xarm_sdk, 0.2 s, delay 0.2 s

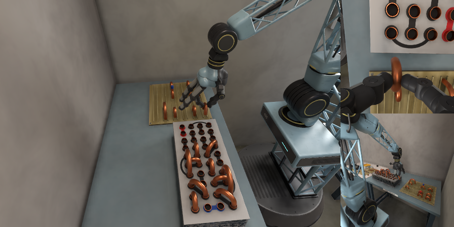R 518 26 155, 13 0 -99, 99 1 13, 9, tips 0 -18 175, 30 107 171, 0 15 178, -30 98 176. Base. Camera 684 685 694, -1 -75 -66, -100 6 -5
arm.set_servo_cartesian([518.3, 25.9, 155.4, 172.7, -0.1, 90.8])
arm.set_gripper_position(52)
arm.move_thumb(0.0, -18.0, 175.4)
arm.move_index(30.3, 107.2, 170.9)
arm.move_middle(0.0, 14.7, 177.7)
arm.move_ring(-30.3, 97.9, 175.7)
base.move(0.0, 0.0, 0.0)

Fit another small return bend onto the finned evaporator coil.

arm.set_servo_cartesian([540.6, 127.7, 174.8, 173.2, -0.6, 90.8])
arm.set_gripper_position(0)
arm.move_thumb(0.0, -5.2, 170.1)
arm.move_index(30.3, 109.2, 169.9)
arm.move_middle(0.0, -4.8, 168.7)
arm.move_ring(-30.3, 97.7, 175.8)
base.move(-0.1, 0.0, 0.0)
